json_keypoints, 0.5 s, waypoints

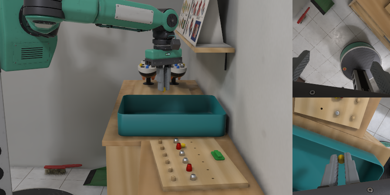R 320 -627 181, 1 -1 -100, -100 5 -1, 12. L 551 371 437, 0 0 -100, 0 -100 0, 110. Base. Camera -349 -1545 431, 53 81 -24, 84 -55 0
{"right": {"points": [318.9, -625.8, 300.7, 335.7, -628.3, 180.9, 303.8, -626.6, 180.6]}, "left": {"points": [551.6, 371.2, 557.2, 551.4, 306.3, 437.2, 551.4, 436.3, 437.2]}, "base": [0.0, 0.0, 0.000]}

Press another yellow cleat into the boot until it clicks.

{"right": {"points": [400.9, -439.9, 322.3, 411.9, -438.9, 202.4, 391.8, -441.8, 202.3]}, "left": {"points": [551.9, 371.5, 557.1, 551.8, 306.4, 437.2, 551.8, 436.4, 437.1]}}
